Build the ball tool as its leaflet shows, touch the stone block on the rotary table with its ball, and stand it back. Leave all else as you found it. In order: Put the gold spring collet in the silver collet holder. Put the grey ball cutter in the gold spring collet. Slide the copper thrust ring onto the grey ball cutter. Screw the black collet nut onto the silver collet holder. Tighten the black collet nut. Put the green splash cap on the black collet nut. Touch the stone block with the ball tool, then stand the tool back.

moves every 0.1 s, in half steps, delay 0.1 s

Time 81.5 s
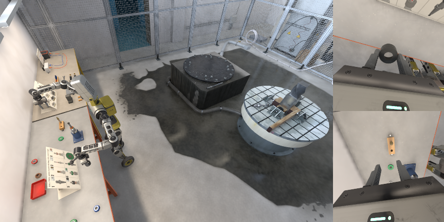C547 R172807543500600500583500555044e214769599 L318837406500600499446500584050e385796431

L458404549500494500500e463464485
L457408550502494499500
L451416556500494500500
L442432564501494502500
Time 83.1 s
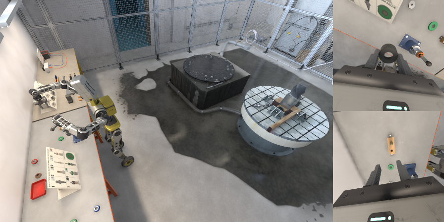C547 R172807543500600500583500555044e214769599 L261811470501600500432501573050e323764435

L425506584501494502500e414486555
L425506584501494502500e416490561
L425506581500494503500e419496566
L429506576500496503500e428500567
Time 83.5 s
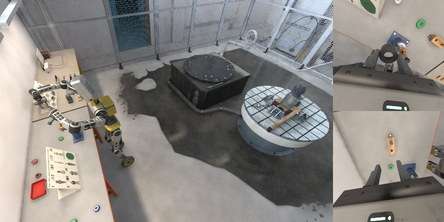C547 R172807543500600500583500555044e214769599 L247812486500600500429500570050e304762448

L446504559501496502500e447500557
L466502538
L484500516
hold
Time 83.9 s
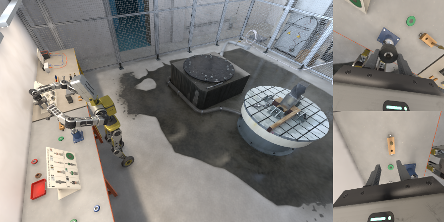C547 R172807543500600500583500555044e214769599 L237813498500600500427500568050e296763456

hold
hold
L510502510
L520506522499500498500
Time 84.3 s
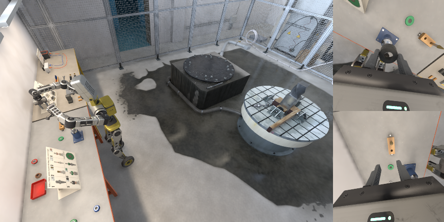C547 R172807543500600500583500555044e214769599 L237813498500600500427499568050e296762456

L528512529
L527518528
L517524517
L506530505
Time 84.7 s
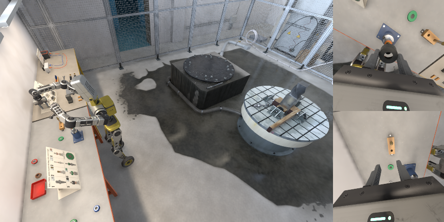C547 R172807543500600500583500555044e214769599 L242816504500600500427500569050e296763456

L500534500
L500536500
L500550500e494516495
L500564500e491520497
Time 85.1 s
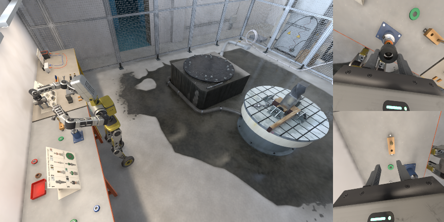C547 R172807543500600500583500555044e214769599 L242824504500600500427500568050e295766455

L500568500
L500562500
L500544500
L500528500
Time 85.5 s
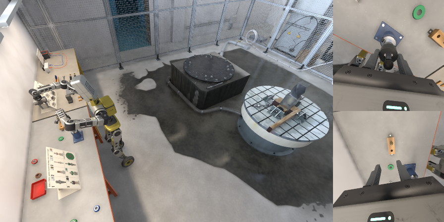C547 R172807543500600500583500555044e214769599 L242838504500600500427501568050e293772454

L501520502
L500518500500502500500
L500510500500516500500
L500502500500536500500
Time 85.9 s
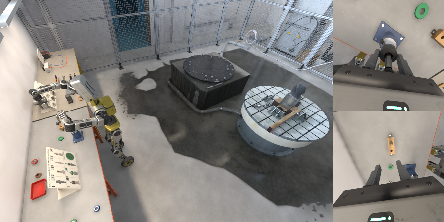C547 R172807543500600500583500555044e214769599 L242843504500600500428500570050e292774454

L499500498500566500500e499508496
L499500498500592500500
L499500498500606500500
L499500498500612500500e498518494
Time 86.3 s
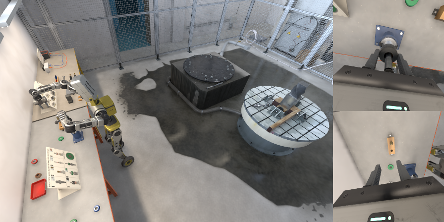C547 R172807543500600500583500555044e214768599 L242843504500600500485500599050e291777452

L499500498500614500500
L499500498500612500500
L499500498500612500500e499514496
L499500498500614500500
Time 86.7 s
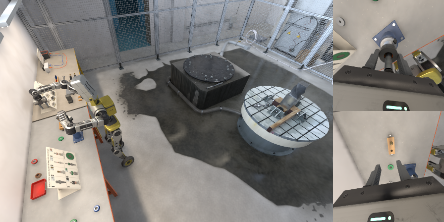C547 R172807543500600500583500555044e214769599 L242843504500600500555500584050e291781451

L499500498500614500500
L499500498500612500500e499514496
L500500500500612500500
L500500500500614500500e499510498
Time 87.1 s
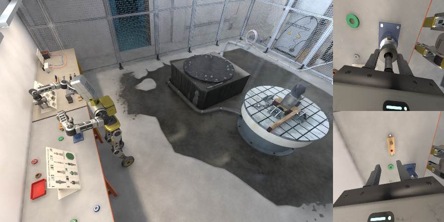C547 R172807543500600500583500555044e214769599 L243843504500600500599500515050e291784451

L500500500500614500500
L499500498500614500500
L499500498500614500500e499510498
L499500498500614500500
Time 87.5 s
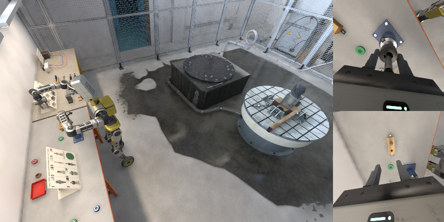C547 R172807543500600500583500555044e214769599 L243843504500600500577500436050e291787450

L499500498500612500500
L499500498500612500500e497508502
L499500498500610500500
L499500498500604500500
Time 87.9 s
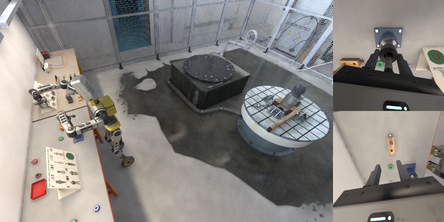C547 R172807543500600500583500555044e214769599 L243843504500600500494500400050e290789450

L499500498500580500500
L500502500500552500515e500500500
L500502500500526500512
L500500500
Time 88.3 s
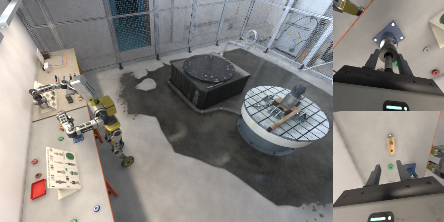C547 R172807543500600500583500555044e214769599 L243843504500600500453500412062e290790450

hold
hold
hold
L500500500500482500500
L500500500500460500500
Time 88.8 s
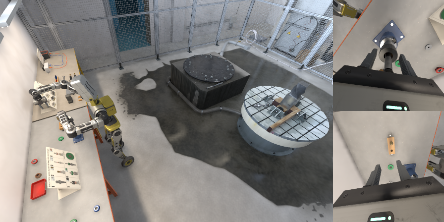C547 R172807543500600500583500555044e214769599 L243843504500600500454500411062e290790450

L500500500500430500500
L500500500500406500500e500488503
L500500500500392500500
L501500502500386500500
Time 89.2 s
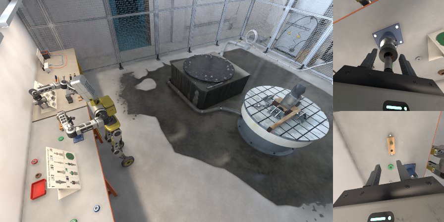C547 R172807543500600500583500555044e214769599 L242843504500600500520500402062e290788450

L501500502500384500500e501488502
L500500500498384501500
L500500500498384501500
L500500500500382500500e501488502
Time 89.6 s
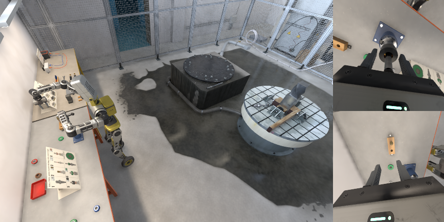C547 R172807543500600500583500555044e214769599 L243843504499600499587500451062e291786450

L500500500502382499500
L500500500500384500500e501484504
L500500500500384500500
L500498500500384500500
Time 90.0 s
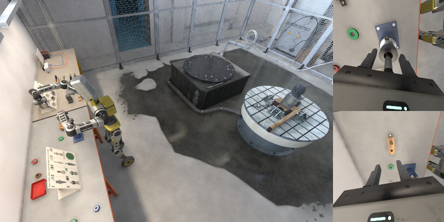C547 R172807543500600500583500555044e214769599 L243843504500600499597500525062e291783451

L499498498501384502500e504482502
L500500500501384502500
L500500500500384500500
L500500500502384499500e500480507
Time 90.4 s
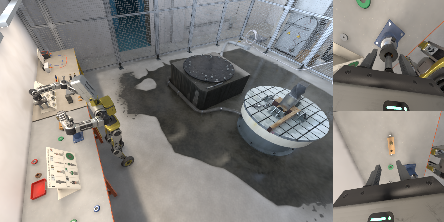C547 R172807543500600500583500555044e214769599 L243843504499600499534501594062e291780451

L500500500502384499500
L500500500500384500500
L500500500500384500500
L500498500500384500500e504474509
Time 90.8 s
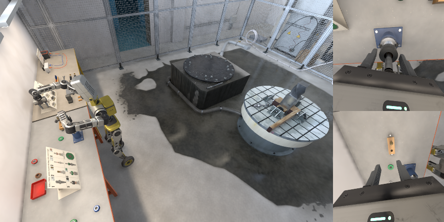C547 R172807543500600500583500555044e214769599 L243843504500600500461500592062e292776453

L500500500500384500500
L500500500500384500500
L500500500501386502500e504476509
L500500500501394502500
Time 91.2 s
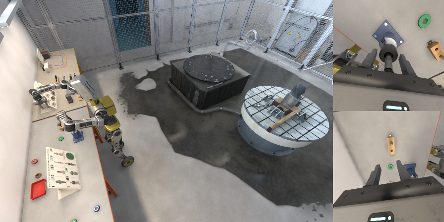C547 R172807543500600500583500555044e214769599 L242843504500600500402500520062e292770455

L501500502500418500500
L500500500500446500460
L499498498500474500460
L500500500500492500460
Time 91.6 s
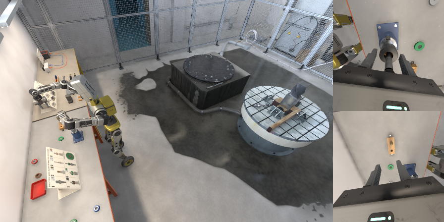C547 R172807543500600500583500555044e214769599 L243843504500600500403500477049e293768456

L500500500500500500490
L500500500500504500490
L500500500500518500490
L500500500500538500500
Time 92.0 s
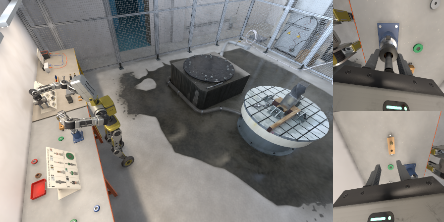C547 R172807543500600500583500555044e214769599 L243843504500600500402500481049e293768456

L500500500500568500500e499508496
L500500500500596500500
L500500500500610500500
L500500500500614500500
